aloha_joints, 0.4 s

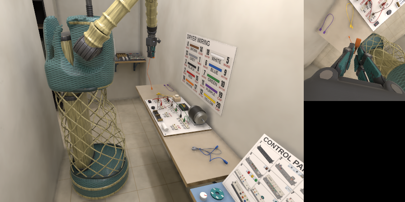R joints 139 -2 60 115 134 51 132, 476 212 1211, 0 0 -100, -72 -69 0, 11. Torso joints 796. Base. Camera 442 -1426 1589, 3 89 -45, 100 -2 3
[2.423, -0.029, 1.053, 2.000, 2.342, 0.897, 2.311, 0.10, 0.796, 0.000, 0.000, 0.000]

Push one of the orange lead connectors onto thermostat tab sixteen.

[2.354, 0.059, 0.901, 2.099, 2.253, 0.741, 2.333, 0.08, 0.796, 0.000, 0.000, 0.000]
